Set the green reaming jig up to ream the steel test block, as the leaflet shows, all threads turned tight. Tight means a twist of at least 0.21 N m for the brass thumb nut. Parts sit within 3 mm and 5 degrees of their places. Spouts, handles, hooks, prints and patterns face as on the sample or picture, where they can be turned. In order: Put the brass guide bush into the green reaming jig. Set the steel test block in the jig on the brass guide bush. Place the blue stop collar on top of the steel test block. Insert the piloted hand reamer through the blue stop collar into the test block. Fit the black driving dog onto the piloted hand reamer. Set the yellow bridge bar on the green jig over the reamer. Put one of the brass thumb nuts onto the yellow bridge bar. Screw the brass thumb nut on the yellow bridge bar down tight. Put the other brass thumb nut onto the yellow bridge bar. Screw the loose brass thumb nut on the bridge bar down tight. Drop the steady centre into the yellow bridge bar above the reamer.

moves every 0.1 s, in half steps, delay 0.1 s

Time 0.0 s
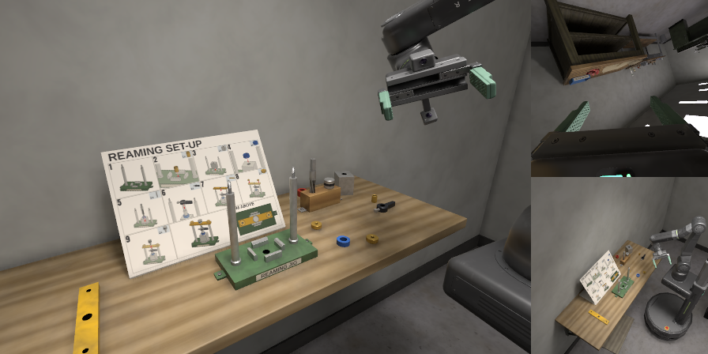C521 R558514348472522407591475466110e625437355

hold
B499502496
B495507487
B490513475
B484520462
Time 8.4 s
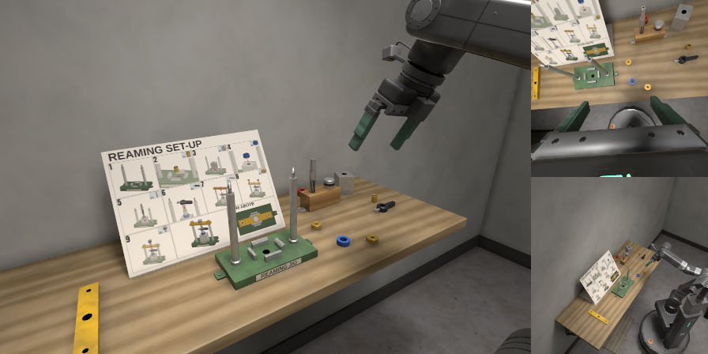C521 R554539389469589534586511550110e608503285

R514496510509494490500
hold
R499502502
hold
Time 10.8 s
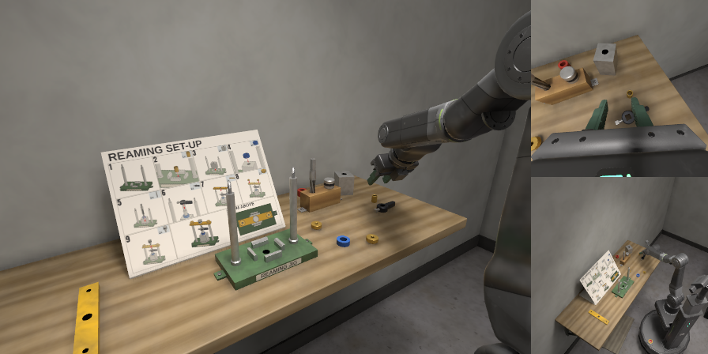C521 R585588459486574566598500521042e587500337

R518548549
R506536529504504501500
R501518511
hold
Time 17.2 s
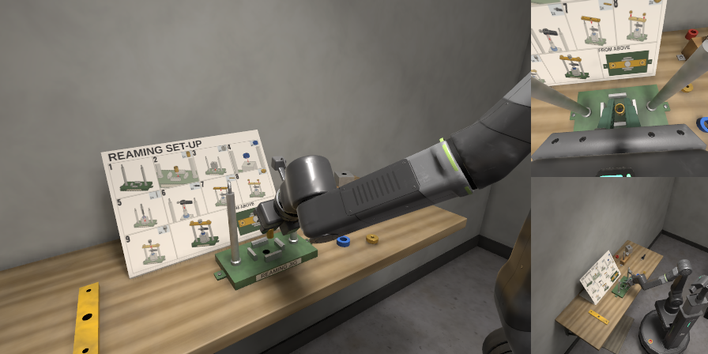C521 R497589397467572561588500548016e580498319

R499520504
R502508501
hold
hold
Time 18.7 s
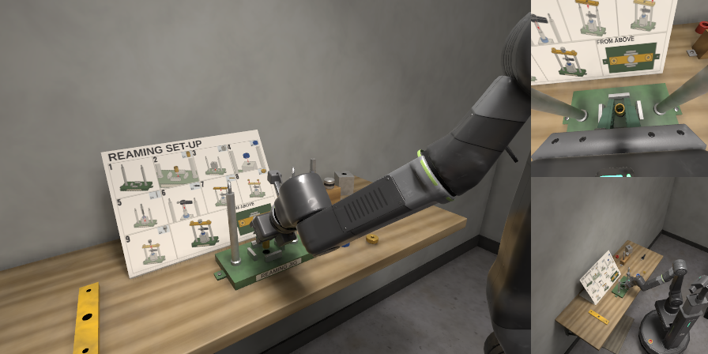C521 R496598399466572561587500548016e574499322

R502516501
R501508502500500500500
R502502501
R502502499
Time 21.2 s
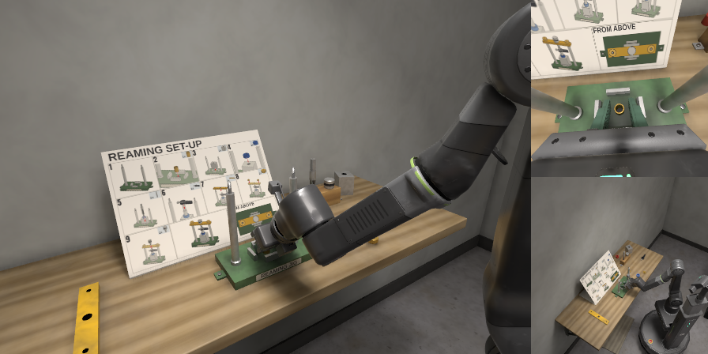C521 R496603399466572560587500549031e571500325

R517472478500500500540
R536466471502496501540
R554466473502490501540
R576464485500484500540
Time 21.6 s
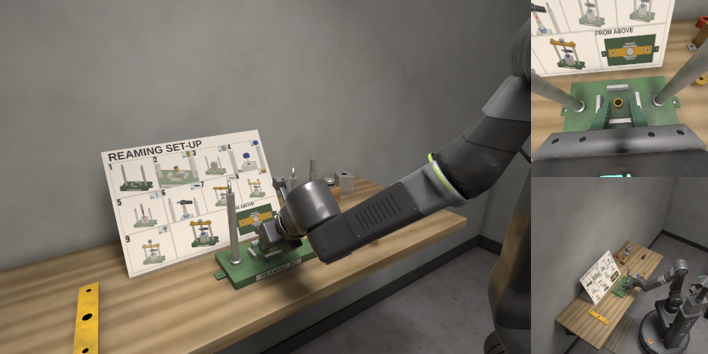C521 R500598395465572560587500550031e578498320

R585460501498482499536
R578464517500482500500
R566472530501484498500
R554476541501486498500
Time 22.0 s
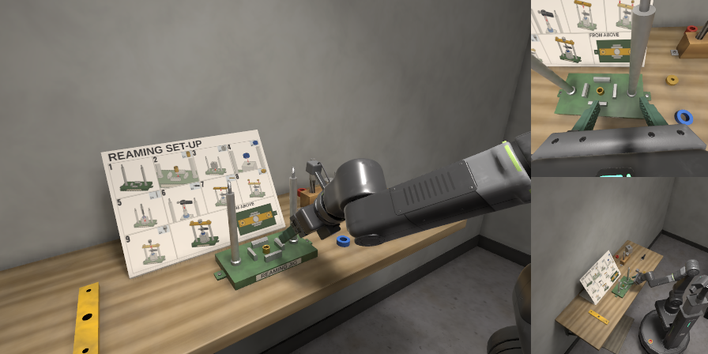C521 R516590394457572555579500561074e595497309

R546478549501486498500
R542480554499484498500
R540482562499482498500
R538482574500480500500
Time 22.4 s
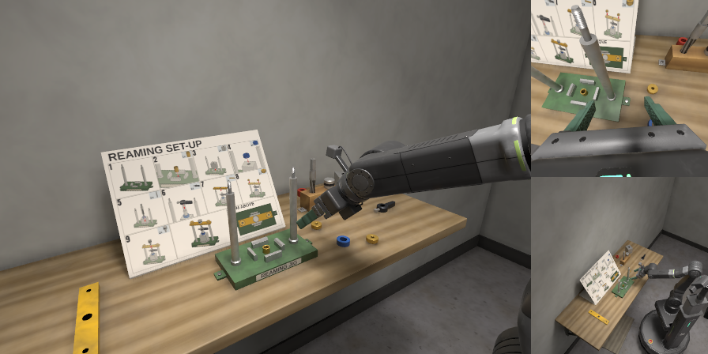C521 R527585404452572550572500570088e597498306

R539482585500476500500
R537484591500474500500
R537486593500474500500
R539488593502474501500
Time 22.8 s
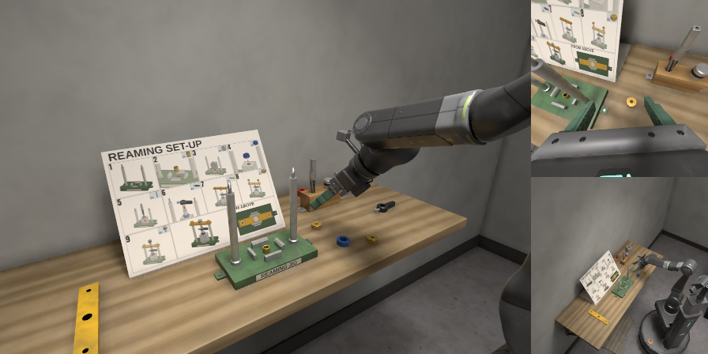C521 R535582422444572540559501581088e588497317

R539490593502474499500
R539492591501474498500
R541494592500474500500
R543496592500474500500
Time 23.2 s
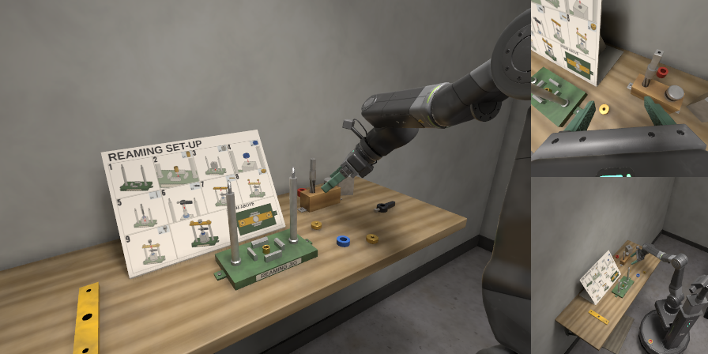C521 R543579442437572529541500591088e585500339

R542498590500474500500
R542498590502476501500
R544500590502478501500
R544502589500478500500
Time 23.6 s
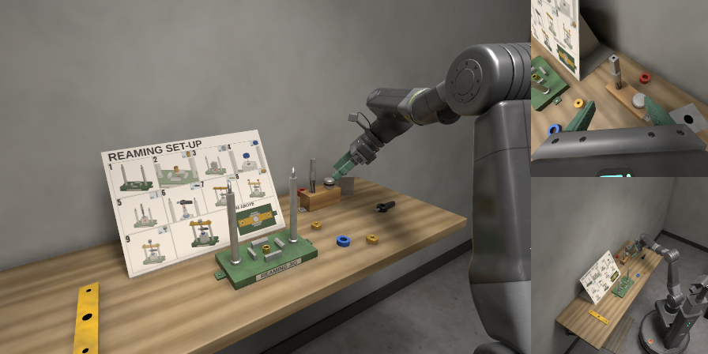C521 R553579463433572515523500597088e586510363

R544504589500478500500
R544504589501480502500
R542504584501482502500
R536508567502486501500
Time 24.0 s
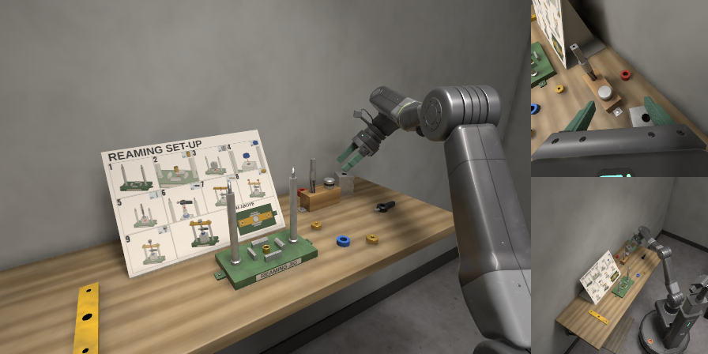C521 R562580483431572504506501600088e590527388

R523512549502492501500
R507520525502494501500
R499526510
R498516501
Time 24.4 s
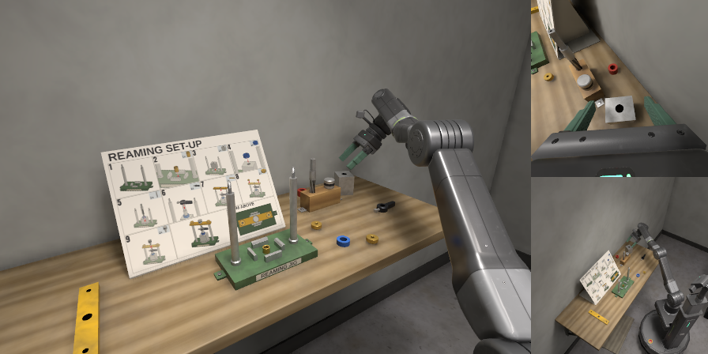C521 R568584494431572498497500600088e593543402

R499504498500500500500
hold
R501498498
R499504498
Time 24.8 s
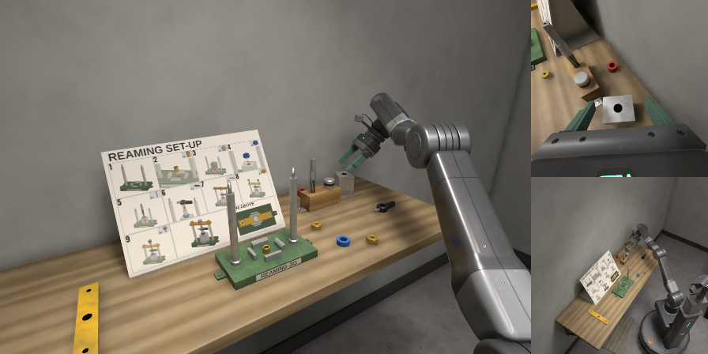C521 R567586494431572498497500600088e593544402

R493522494
R488540492
R486554492500498500500
R485558493
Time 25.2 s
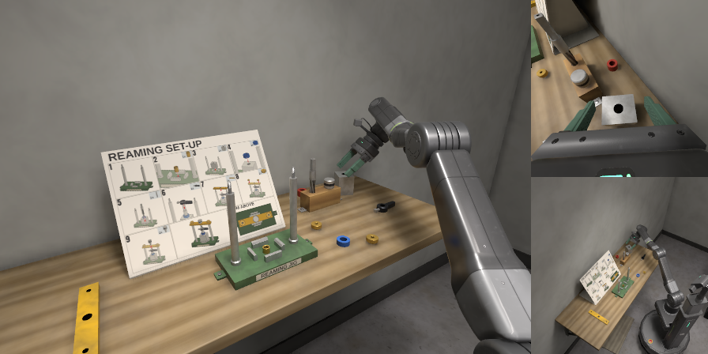C521 R566591494431572498497500600088e592543402

R489548497
R493530496
R497512497
hold
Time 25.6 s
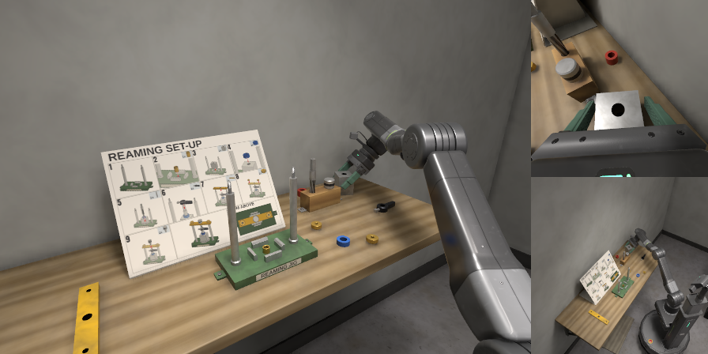C521 R563601493431572497496500600088e591544402

R501498498500500500460
R502498499500500500460
R502498499500500500460
hold
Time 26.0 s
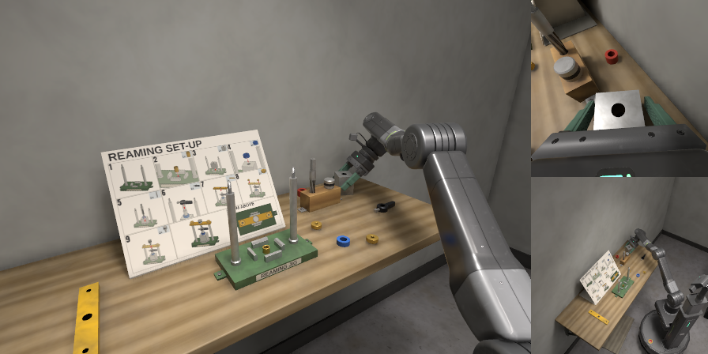C521 R563602493431572497496500600088e591544403

hold
R501498498500500500460
R501498498500500500490
R501498498500500500490
R501498498500500500490
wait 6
R499498496
hold
hold
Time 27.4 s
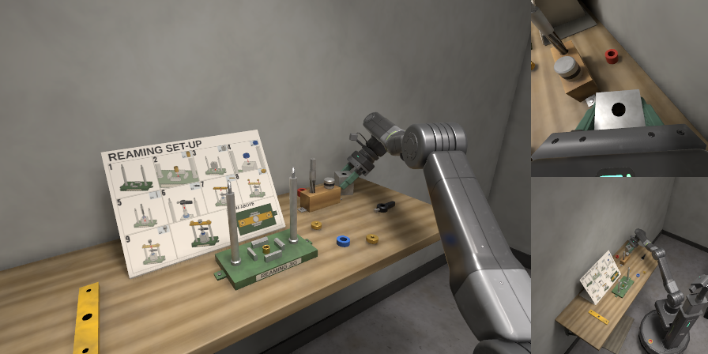C521 R563602493431572497496500600063e591544402

R499478496
R500458492500502500500
R503432476502504501500
R509418457502508501500
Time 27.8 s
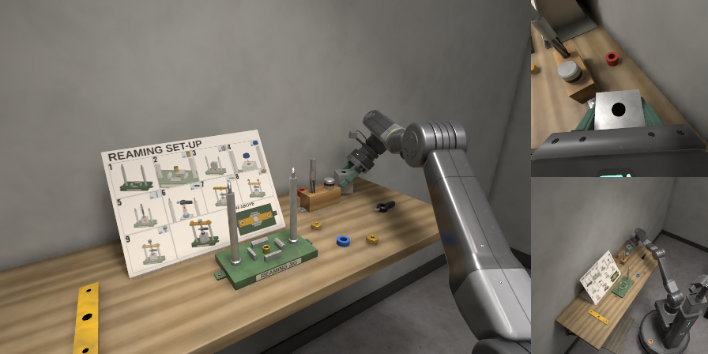C521 R563598492431572497497501600063e591543402

R517408438502514501500
R516410426500516500500
R512414418500516500500
R508420419500518500500
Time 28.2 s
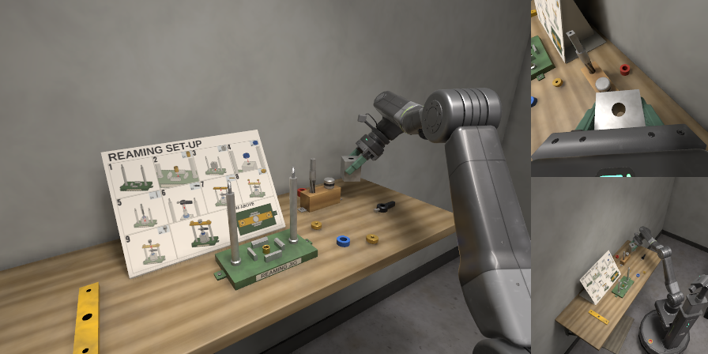C521 R565582478431572505507500600063e592525386

R504422418500518500500
R501426415500520500500
R494432410502520501500
R488436407502520501500
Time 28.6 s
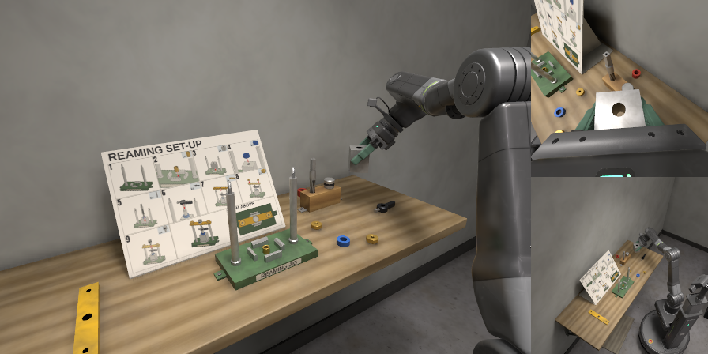C521 R565568461433572515522500597063e591509363

R483442405500520500500
R476450405500522500500
R468462407500522500500
R461472407500522500500
